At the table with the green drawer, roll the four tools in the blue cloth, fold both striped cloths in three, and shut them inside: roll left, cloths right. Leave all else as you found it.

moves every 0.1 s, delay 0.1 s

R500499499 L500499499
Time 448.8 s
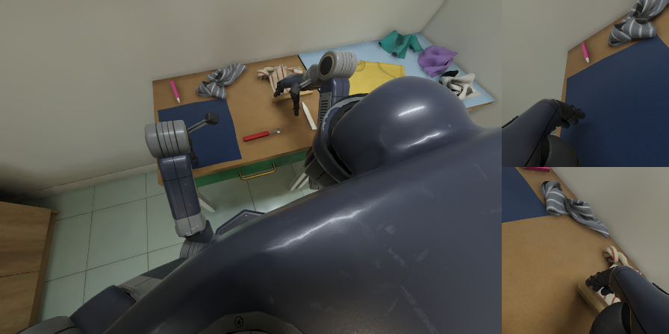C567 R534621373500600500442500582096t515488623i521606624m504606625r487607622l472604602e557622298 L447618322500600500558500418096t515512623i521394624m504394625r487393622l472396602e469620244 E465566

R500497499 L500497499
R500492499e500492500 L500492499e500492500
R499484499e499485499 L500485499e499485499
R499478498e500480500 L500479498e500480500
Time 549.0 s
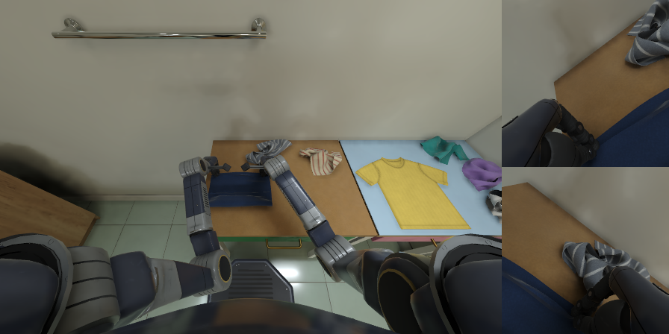C555 R517666352495600500500500600000t516539625i525548625m508550625r490542557l478541551e561632261 L462666352506600500500500400000t516456624i524452625m508452625r490459556l478459551e476630252 E500554

Rm497489494 Li497512495
L499502498
Rr500501500
hold
R500501497 L499501498
R500499497 L499499497
R500496497 L500495497
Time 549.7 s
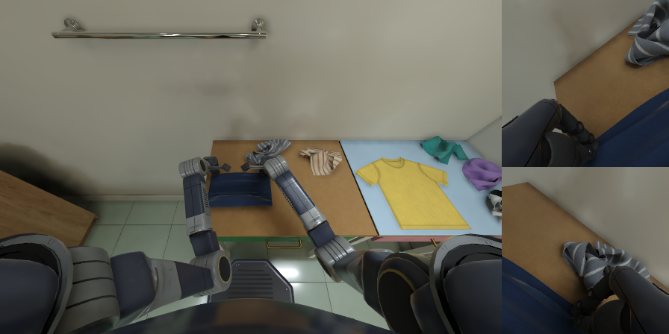C555 R517666352495600500500500600000t516539625i525548625m508550625r490543556l478542551e561632261 L462666352506600500500500400000t516456624i525452625m508452625r490457556l478458551e476630252 E500554

R500491497 L500491497
R501489496 L500489497
R500489495 L500489496
R500489494 L500489495
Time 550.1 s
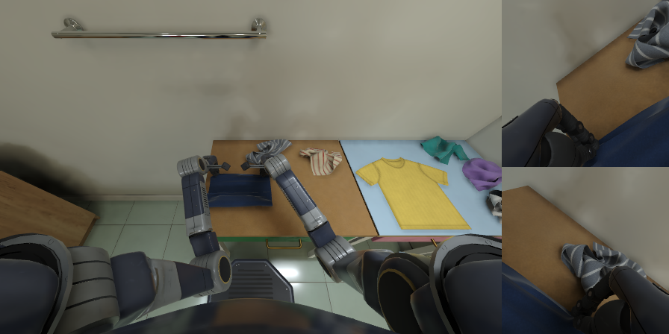C555 R517662350495600500500500600000t516539625i525548625m508550625r490543556l478542551e561632260 L462662350505600500500500400000t516456624i525452625m508452625r490457556l478458551e476630252 E500554

R500489494 L500489494
R500490494 L500490493
R500490494 L500490493
R500491494e503499501 L500491494
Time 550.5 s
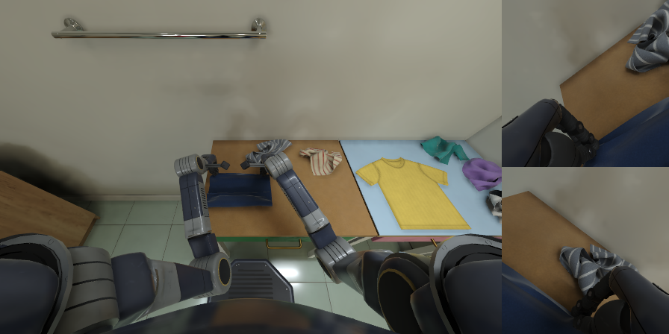C555 R517658348495600500500500600000t516539625i525548625m508550625r490543556l478542551e561632260 L462658348505600500500500400000t516456624i525452625m508452625r490457556l478458551e476630251 E500554

R500493495e503499501 L500493496
R500495496e501500501 L500496497
L500498498
hold
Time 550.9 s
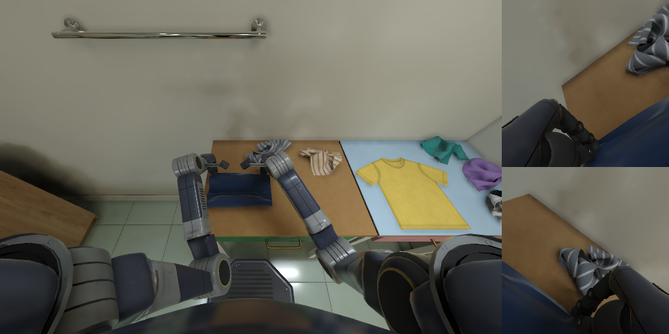C555 R517655347495600500500500600000t516539625i525548625m508550625r490543556l478542551e562632260 L462655347505600500500500400000t516456624i525452625m508452625r490457556l478458551e476630251 E500554

hold
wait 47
R500497497 L500497497
R500495495 L500495495
R500492492 L500492491
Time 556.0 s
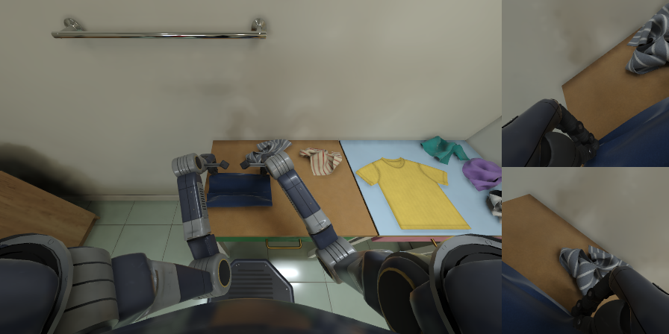C555 R517655346495600500500500600000t516539625i525548625m508550625r490543556l478542551e562632260 L462655346506600500500500400000t516456624i525452625m508452625r490457556l478458551e476630250 E500554

R500490489 L500490489
R500489488 L500489489
R500489489 L500489488
R500490488 L499490487e499501494
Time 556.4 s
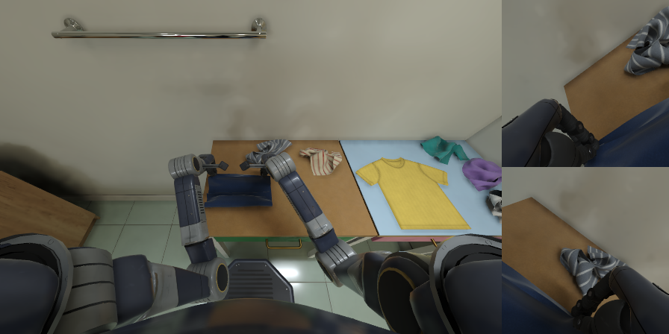C555 R517651342495600500500500600000t516539625i525548625m508550625r490543556l478542551e562633258 L462651342505600500500500400000t516456624i525452625m508452625r490457556l478458551e474631248 E500554

R500491487 L500491487
R500492486501500500500 L500492486501500500500
R500493485 L500494485
R500495484501500500500 L500495484501500500500
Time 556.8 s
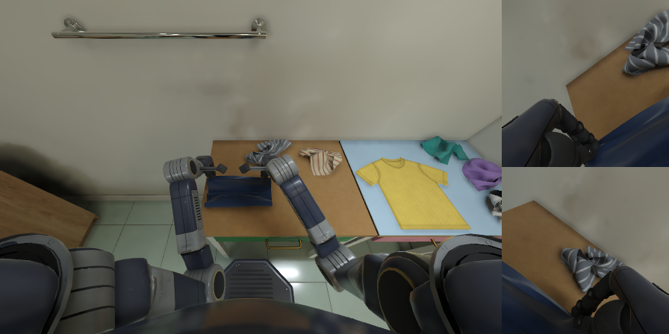C555 R517647337495600501500499600000t516539625i525548625m508550625r490543556l478542551e561634255 L462647337505600501500501400000t516456624i525452625m508452625r490457556l478458551e471632244 E500554

R500495485502500500500 L500495484501500500500
R500495485 L500495484501500500500
R500496484501500500500 L499496484501500500500
R500497484501500500500 L500498484502500500500
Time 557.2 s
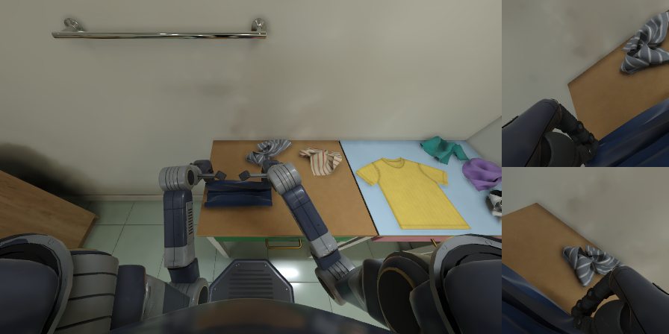C555 R517645331495600503500497600000t516539625i525548625m508550625r490543556l478542551e560635249 L462645330505600503500503400000t516456624i525452625m508452625r490457556l478458551e461635238 E500554

R500499484502500500500 L500499484502500500500
R499500484502500500500 L499500484502500500500e436490492
R500501483502500500500 L500501483502500499500e449487490
R501501483502500500500 L501501483502500499500e462487489
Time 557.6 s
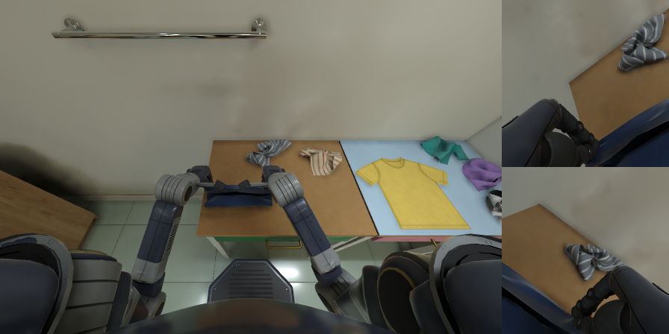C555 R517644325495600505500495600000t516539625i525548625m508550625r490543556l478542551e559636240 L462644325505600505500505400000t516456624i525452625m508452625r490457556l478458551e432633233 E500554

R501501484502501500500 L501502484e471487488
R500503485502500500500 L500503484502500500500e475486488
R500505485502500500500 L500505485e476486487
R500507485502500500500 L500507486502500500500
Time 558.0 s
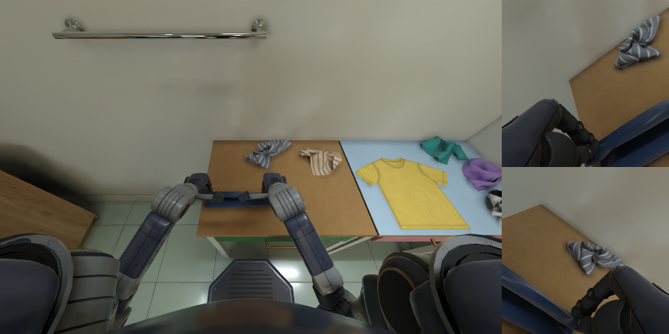C555 R517645317495599509500491600000t516539625i525548625m508549625r490543556l478542551e557635229 L462645317505599509500509400000t516456624i525452625m508452625r490457556l478458551e417627227 E500554

R501508486502500500500 L501507486502500500500
R501508486503500500500 L501508486502500500500
R501507487 L501507486502500500500
R500506489502500500500 L500505489502500500500
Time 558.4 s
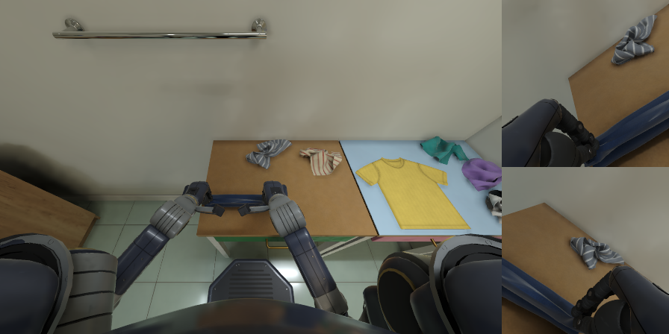C555 R517649311495599512500488599000t516539625i525548625m508549625r490543556l478542551e555632215 L462649311505599512500512401000t516456624i525452625m508452625r490457556l478458551e409621222 E500554

R500504493 L500504493
R501502496
hold
hold
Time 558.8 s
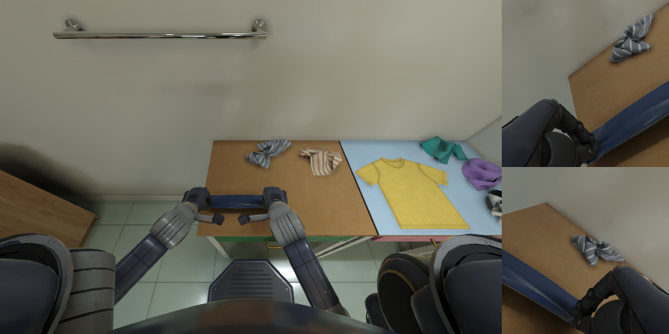C554 R517651308495599514500486599000t516539625i525548625m508549625r490543556l478542551e554629209 L462651308505599514500514401000t516456624i525452625m508452625r490457556l478458551e406618219 E500554

hold
hold
hold
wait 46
R500501498501500500500 L501501498501500500500
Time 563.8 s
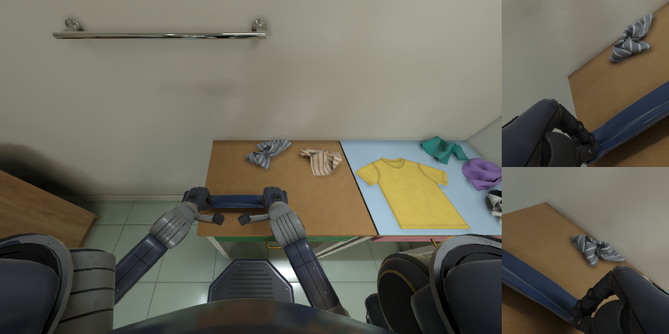C555 R517651308495599514500486599000t516539625i525548625m508549625r490543556l478542551e554629209 L462651308505599513500513401000t516456624i525452625m508452625r490457556l478458551e406618219 E500554

R500503497502501500500 L501503496502500500500
R500506495503501500500 L500506495503499500500
R500508494504500500500 L500508494504499500500
R501509493504500500500 L500509493504500500500
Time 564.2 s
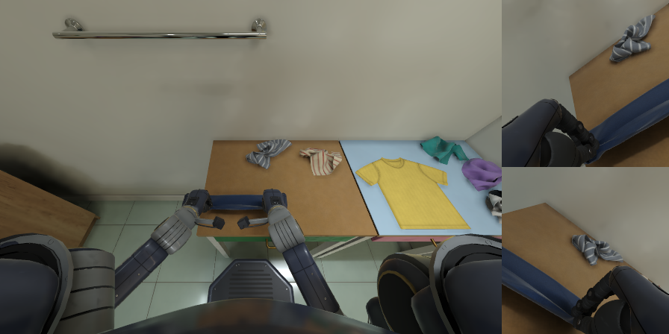C555 R517652307495599516501484599000t516539625i525548625m508549625r490543556l478542551e554628206 L462652307505599516501516401000t516456624i525452625m508452625r490457556l478458551e405616216 E500554

R501509493504500500500 L500509493504500500500
R501509494504500500500 L500509494504500500500e496493491
R501510495505501500500e497489483 L501509495505500500500e498494492
R501510496505501500500e496488484 L501510496505500500500
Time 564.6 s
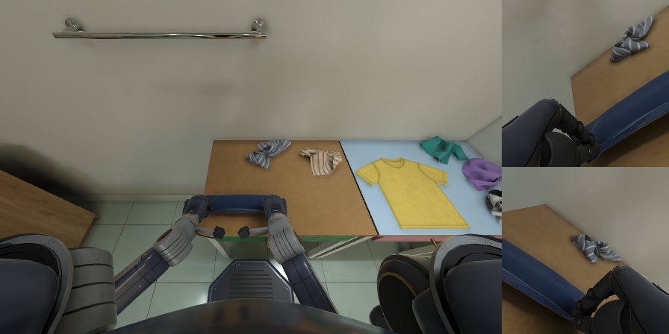C554 R517657305495597523501477597000t516539625i525548625m508549625r490543556l478542551e555623198 L462657305505597523501523403000t516456624i525452625m508452625r490457556l478458551e403613212 E500554

R500510496505500500500e497490487 L500510496505500500500
R501511497506500500500 L500510497505499500500
R501510497505500500500 L501510497505499500500
R500508497504500500500 L501508497504500500500
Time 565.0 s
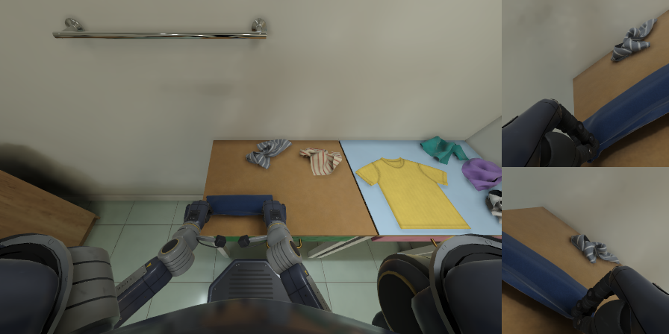C554 R518661304495595531502469595000t516539625i525548625m508549625r490543556l478542551e553619192 L462661304505595531502531405000t516456624i525452625m508452625r490457556l478458551e405611207 E500554

R500505498 L501505498503500500500
R500503499501500501500 L500502499
hold
hold
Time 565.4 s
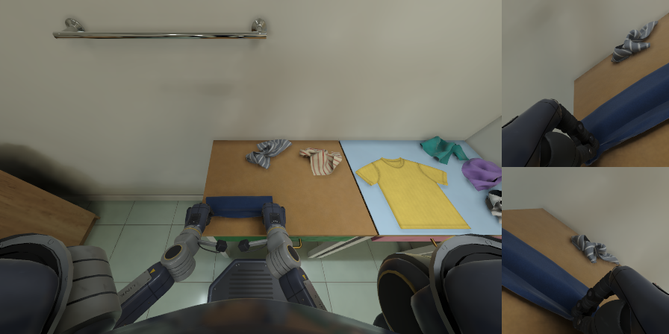C554 R517663303495594534502466594000t516539625i525548625m508549625r490543556l478542551e552617190 L462663303505594534502534406000t516456624i525452625m508452625r490457556l478458551e407611205 E500554

hold
hold
hold
R501499500 L501500501
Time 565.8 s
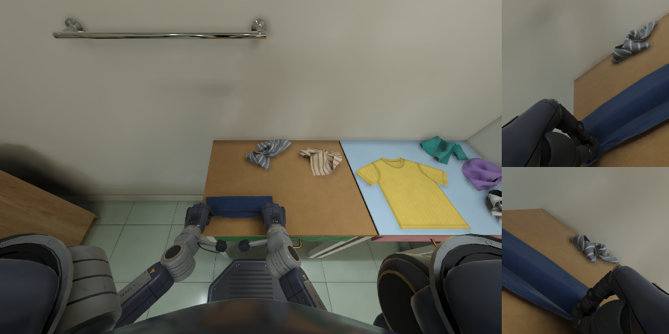C554 R517663303495594534502466594000t516539625i525548625m508549625r490543556l478542551e552617190 L462663303505594534502534406000t516456624i525452625m508452625r490457556l478458551e407610205 E500554

hold
hold
R501500500
hold
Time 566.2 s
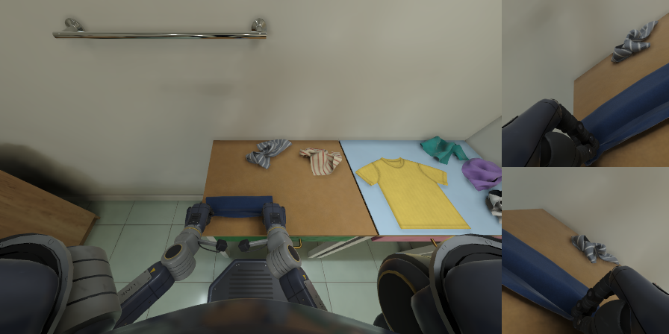C554 R517663303495594534502466594000t516539625i525548625m508549625r490543556l478542551e552617190 L462663303505594534502534406000t516456624i525452625m508452625r490457556l478458551e407611205 E500554

hold
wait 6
Rt501525490i496490496m497490495 Lt501480491i496510495
Rt501514494i498498498m498498497r500498502l501499502 L501499499t500490495i499500499m499502497r500502502l500500501
R501499500t500498498i499511500m499509499r500499503l500499504 Lt499507499i499490501m499490500r500501503l501501503
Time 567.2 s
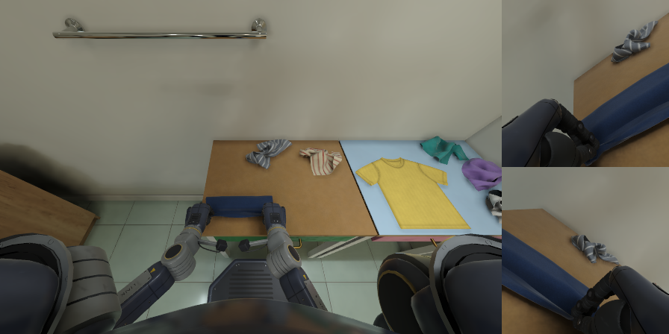C554 R518663303495594534502466594000t516539625i525548625m507549625r490543556l478542551e552617190 L462663303505594534502534406000t516455624i525451625m508452625r490457556l478458551e407611205 E500554

Rt499489499i500519502m499516500r500499506l501498507 Lt499517500i499486500m500483500r500501506l501502507
Rt500486500i499514499m499517501r500499505l501498506 Lt498518501i500487500m500483501r500501505
Rt499489501i499511500m500510501r500499503 Lt499512501i499491500m499490501l500501504
Rt500496500i499504499m500503500r500500502l500500502 Lr500500502l500501502
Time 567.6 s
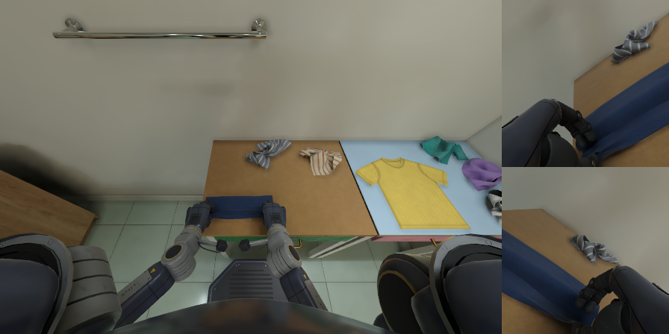C554 R518663303495594534502466594021t515529624i524564625m506566625r490541562l479539558e552617190 L463663303505594534502534406019t515470624i525437625m507435625r490459562l479460558e407611205 E500554

Ri500502500r500500502 Lr500500502l500500502
Rm500499500l500500501 Lr500500502
R500499499r500500502 L500499499r500500502
L500498499
R500499499r500499501 Lr500501501
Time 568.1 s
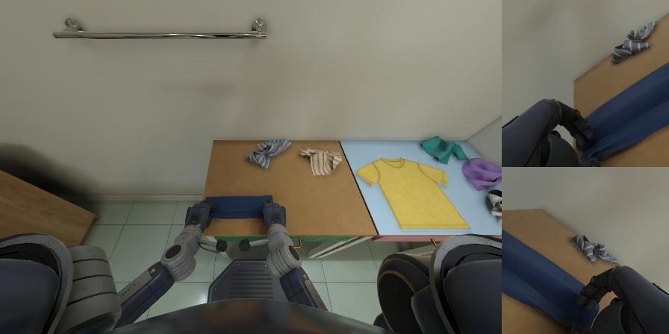C554 R518663303495594534502466594024t515527624i524567625m506567625r490541564l479539559e552617190 L463663303505594534502534406024t515473624i523434626m506434626r490459565l478461560e407611205 E500554

R501498499 L500499499
R501498499 L500498499
R500499498 L501498499
R500499499 L501499499
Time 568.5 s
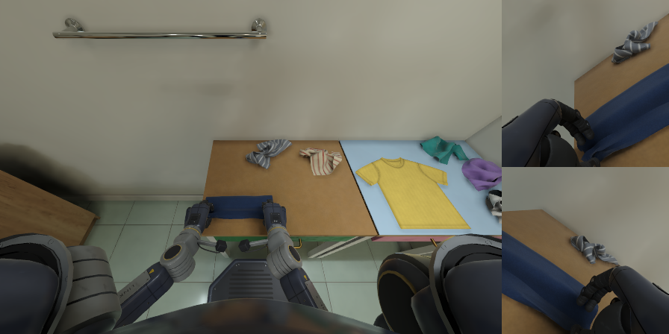C554 R518662303495594534502466594024t515527624i524567625m506566625r490540566l479539559e552616189 L462662303505594534502534406024t515473624i523434626m506434626r490460566l478461560e406610204 E500554

hold
hold
R501498499 L500498499t500501500i500498500m500498500
R501495499499500500500 L500496499499501500500t500510500i500490500m500490500
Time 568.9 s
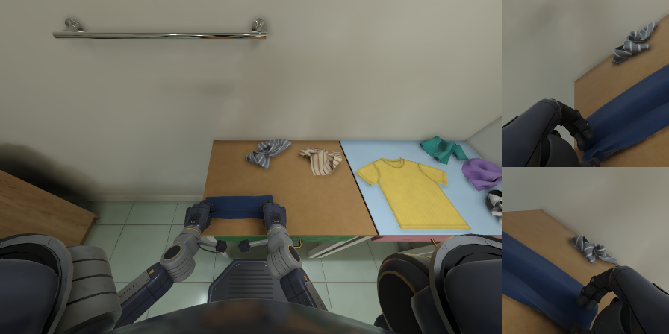C554 R518662303495594534502466594024t515527624i524567625m506566625r490540566l479539559e552616189 L462662303505594534502534406024t515473624i523434626m506434626r490460566l478461560e406610204 E500554

R502491499497500499500 L499493499497500500500t500518500i500482500m500482500
R503487499495500499500 L499490499497500500500t500524500i500476500m500476500
R505486499495499500500 L499489499496500500500t500519500i500481500m500482500
R508486500495497500500 L500489500496500501500i500490499
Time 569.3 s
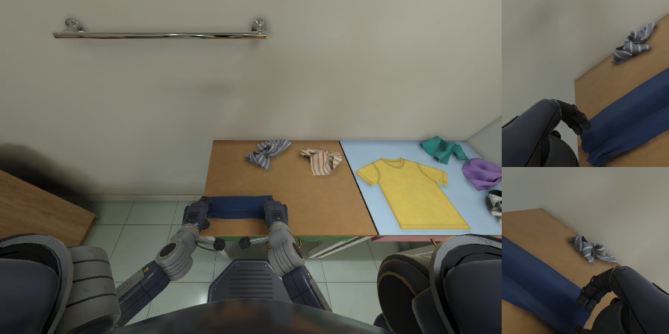C554 R518657302495596529501471596024t515527624i524567625m506566625r490540566l479539559e553618191 L462659302505595531502530405067t515493625i523412626m506412626r490460566l478461560e405609205 E500554

R514487501496495499500 L503489501496500501500
R519489502496493498500 L507489503496500501500
R523489504497491498500 L511490505497501501500e504513517
R524489505497490498500 L514491507497501502500e509518520
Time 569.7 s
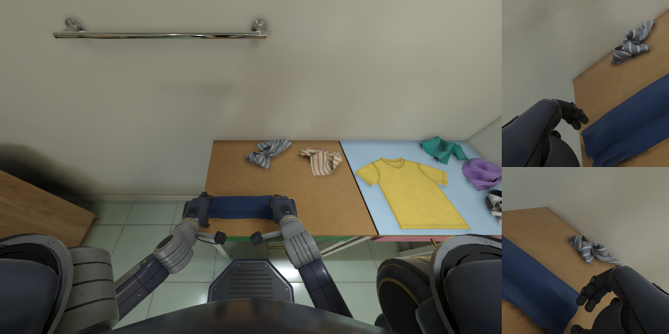C554 R525652303495597523492477597024t515527624i524567625m506566625r490540566l479539559e558620194 L464654303504597525501524403080t515501624i523406625m506406626r490460566l478461560e404611209 E500554

R524489504497491498500 L515491508496500502500e516522520
R523489504497491498500 L515491508496500502500
R523491505497489498500 L516492507497500502500
R523492507498488498500 L517493507497500502500
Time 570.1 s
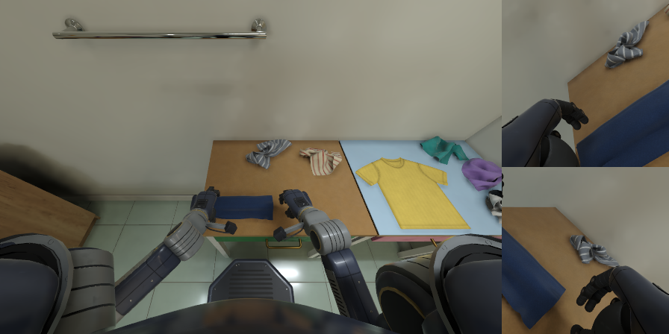C555 R536647305495598517477482596024t515527624i524567625m506566625r490540566l479539559e563623198 L470650306502598519500519402080t515501624i523406625m506406626r490460566l478461560e410620218 E500554

R524493508498487498500 L517495507497500501500
R524494509498486498500 L517497507497500501500
R523495509498486499500 L518498506498500500500
R523495509498486499500 L518498506498500500500
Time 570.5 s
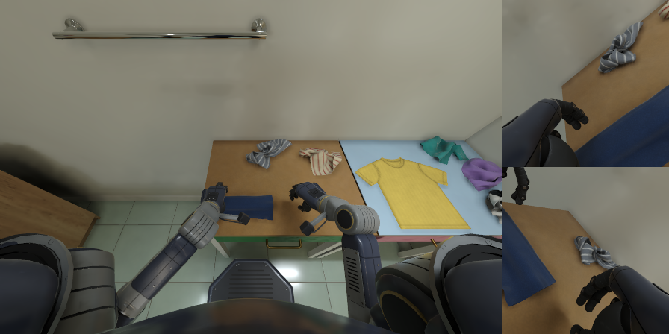C555 R546645308495599513457486589024t515527624i524567625m506566625r490540566l479539559e561628208 L478648309500599515500515401080t515501624i523406625m506406626r490460566l478461560e422629225 E500554

R523495509498486498500 L518498506498500500500
R523495510498486498500 L518498506498500500500
R522495509497487499500 L517498506498500500500
R520495507497488499500 L515499505498500500500
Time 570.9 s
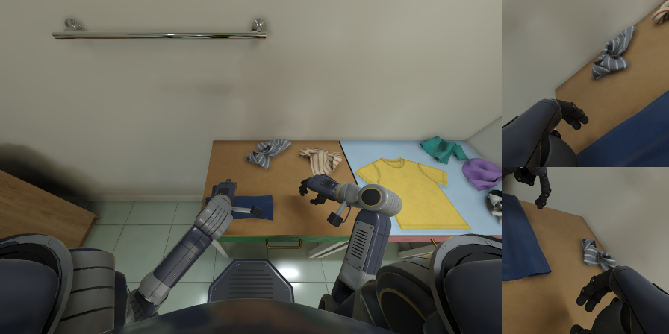C555 R557643313494599509439489578024t515527624i524567625m506566625r490540566l479539559e554635227 L486648312500599511500511401080t515501624i523406625m506406626r490460566l478461560e433633230 E500554

R515496505498491499500 L511499503498500500500
R509498503499494499500 L507499501
R504499500
L500499499
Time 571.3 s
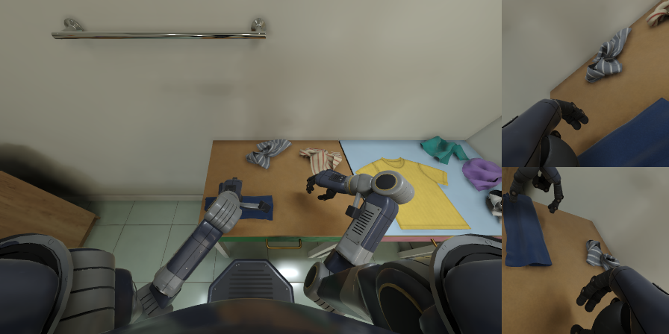C555 R562641315494600506430491571024t515527624i524567625m506566625r490540566l479539559e551636244 L490648313500600509500509400080t515501624i523406625m506406626r490460566l478461560e440635233 E500554

R499499499500500500500
hold
hold
hold
hold
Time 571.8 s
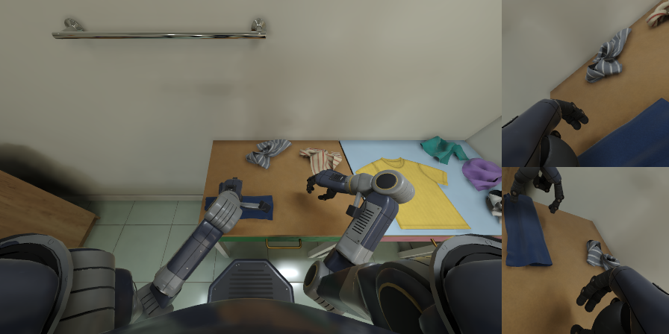C555 R562641315494600506430491570024t515527624i524567625m506566625r490540566l479539559e551635245 L490648313500600509500509400080t515501624i523406625m506406626r490460566l478461560e440635233 E500554

L499500499
hold
R499500498
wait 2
R500499499 Li500499501
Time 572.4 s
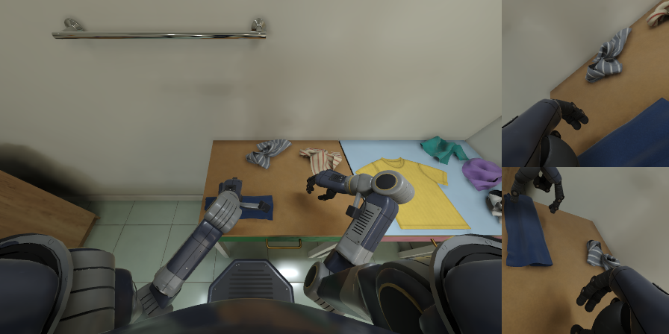C555 R562641314494600506430491571024t515527624i524567625m506566625r490540566l479539559e551636244 L490648313500600509500509400080t515501624i523406625m506406626r490460566l478461560e440635233 E500554

Lt500503500i500496501m500497500r500501505l501501501
Lt500507500i499493500m499494500r499498527l502505512
Lt500510499i498491499m498490500r498471551l499491537
Lt500508498i498493498m498490499r498444548l493458546
Lr499442526l491437529
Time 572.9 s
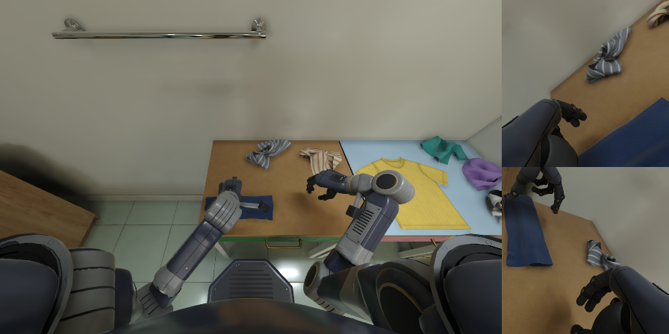C555 R562641314494600506430491571024t515527624i524567625m506566625r490540566l479539559e551636245 L490648313500600509500509400094t515508624i523398625m505400626r489457596l480465577e440635233 E500554

Lr499460504l495450506
Lm500499500l499475494
Lr500492499l501490495
hold
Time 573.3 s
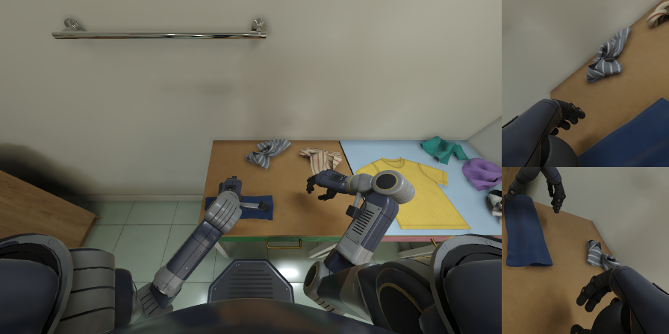C555 R562641314494600506430491571024t515527624i524567625m506566625r490540566l479539559e551636245 L490648313500600509500509400096t515512623i521394624m504393625r487395622l473403606e440635233 E500554

Ll499494497
hold
hold
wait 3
R499500499501499501500 L500502500t500488502i500511502m500507501r500506500l501504502
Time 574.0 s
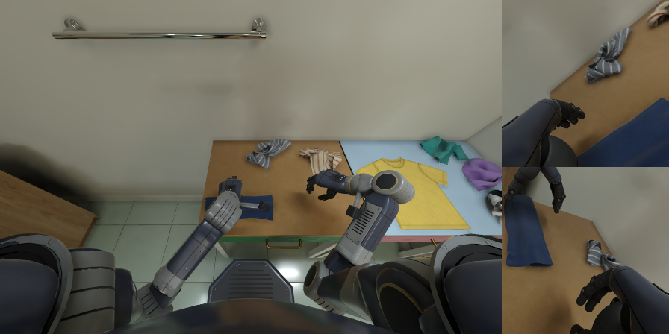C555 R562641314494600506430491571024t515527624i524567625m506566625r490540566l479539559e551636245 L490648313500600509500509400096t515512623i521394624m504393625r488393622l472395602e440635233 E500554

R499500500502497502500 L500506501499500500500t500482502i500517502m500513501r500512500l501509505
R499501500502495504500 L500512503t500484501i500515501m500512500r500511500
R499502500503493506500 L500516505499500500500t500495500i500504500m500511500r500511500l500506503
R499502500504491507500 L500518504498500500500t500497500i500503500m500504500r500504500l500507503
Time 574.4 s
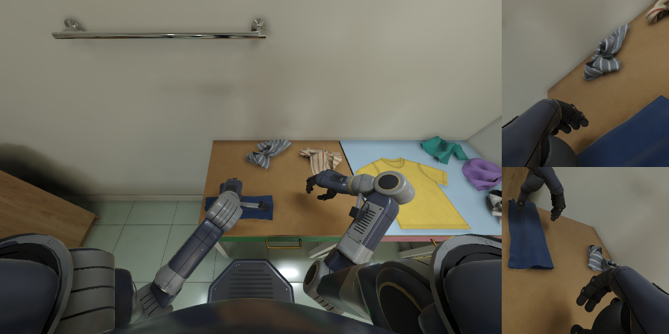C555 R562642315489599508426486566024t515527624i524567625m506566625r490540566l479539559e551635245 L490652314500600507500507400072t515495624i521411626m504406626r488405622l472404606e440635233 E500554

R498502500504491507500 L500517503498500499500m500505500r500504500l500503501
R499502500504491507500 L500512502t500495500i499500500m500500499r500504500l500504501
R499502500503491507500 L500508501500500500500t500489500i500502500m500501500
R498502501503491507500 L500506500t500498500i500501500m500501500
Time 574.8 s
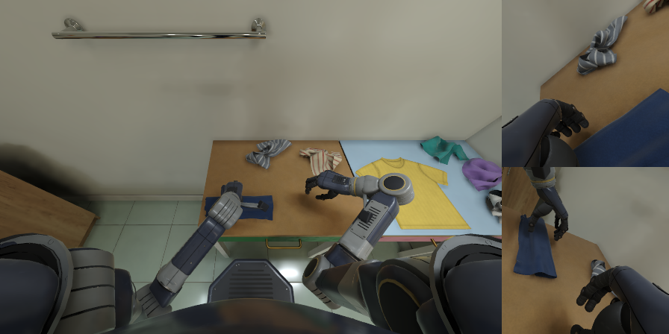C555 R561643315476597512420474554024t515527624i524567625m506566625r490540566l479539559e551635248 L490658316500600505500505400066t515492625i521412626m504410625r488411622l473412609e439635232 E500554

R498503501504491507500e509500503 L500505500t500493500i500506500m500505500
R498503500504491507500e515501498 L500504499499500500500t500506500i500500499m500502500
R499503500504491507500e516501497 L500504499i500499500
R498503500504491507500e516500498 L500505500i500497500
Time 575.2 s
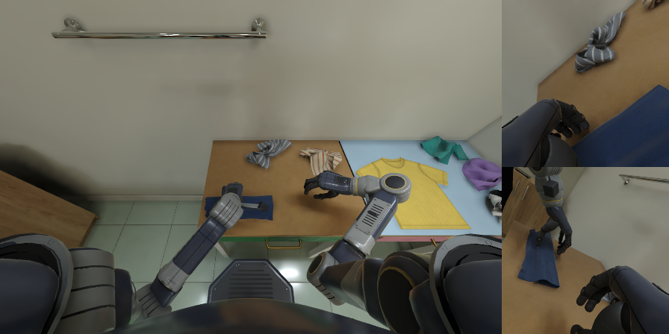C555 R560644316464593513417462540024t515527624i524567625m506566625r490540566l479539559e555635250 L490661316500600504500504400060t515489625i521415625m504413625r488412622l473414610e439635232 E500554

R498503500504491507500e516499499 L499505499
R498502501504491508500e516499500 L499505499
R498502501503491508500e517498500 L500504499
R498503500503491507500e516498501 L500504499
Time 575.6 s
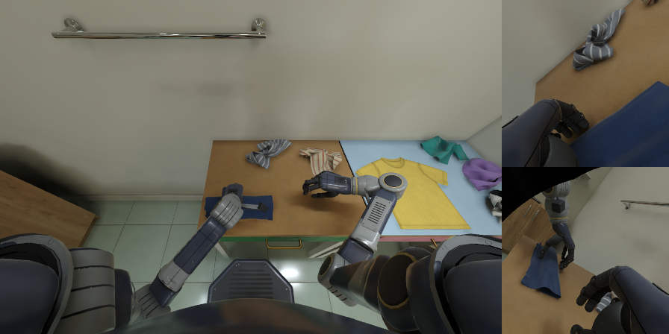C555 R558645316452587512417451526024t515527624i524567625m506566625r490540566l479539559e562635250 L490663316500600504500504400065t515493625i521413626m504413625r488412622l473414610e438635232 E500554

R499503500504492506500e514498501 L500504499
R499502500503495504500 L499503499499500500500
R499501500501497502500e507498500 L499502499
hold
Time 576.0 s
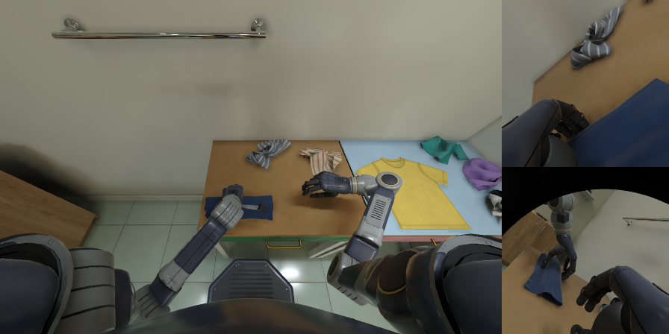C555 R558646317444582510419443515024t515527624i524567625m506566625r490540566l479539559e567634250 L490665316500600503500503400065t515493625i521413626m504413625r488412622l473414610e438634232 E500554

hold
hold
R496499499500502498500 L500500500
R493499499499504496500
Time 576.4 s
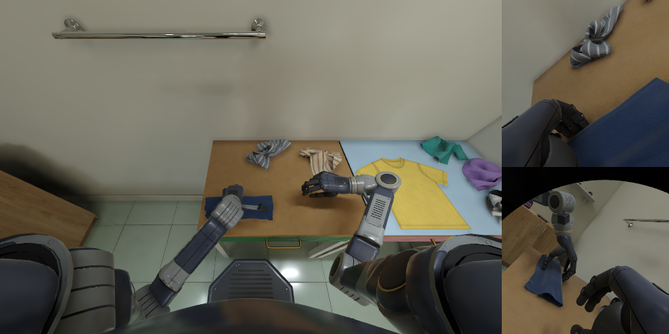C555 R557647317444582510419443515024t515527624i524567625m506566625r490540566l479539559e568634250 L490665316500600503500503400065t515493625i521413626m504413625r488412622l473414610e438634232 E500554

R491498498499506494500 L499501500
R489498499499507493500
R490499499498507494500 L499501499
R492499499499505495500
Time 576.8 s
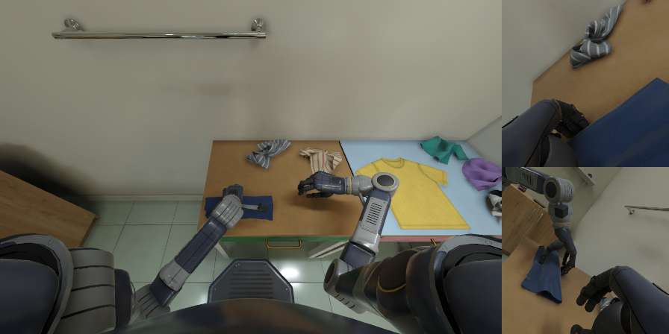C555 R554646317453587513416451524024t515527624i524567625m506566625r490540566l479539559e564635246 L490666316500600503500503400065t515493625i521413626m504413625r488412622l473414610e438635232 E500554

R495499499500503497500
L500501500
R500500499
Lt500501500
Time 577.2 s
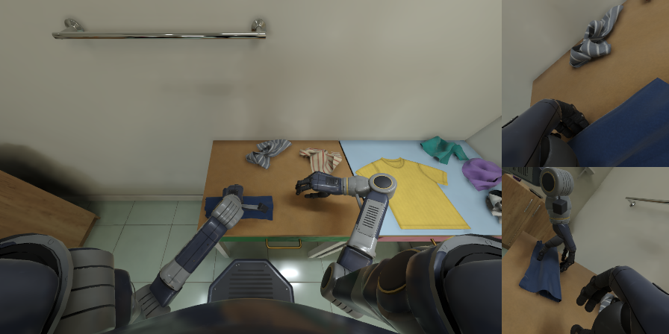C555 R552646317457589514415455528024t515527624i524567625m506566625r490540566l479539559e562635244 L490666317500600503500503400066t515494625i521413626m504413625r488412622l473414610e438635232 E500554

hold
Lt500496500i500503500m500504500r500504500l499500499
Li500504500m500505500l499501499
Lt500495500i500504500m500505500r500505500l499500499
Lt500495500i500504500m500505500r500505500l499498498
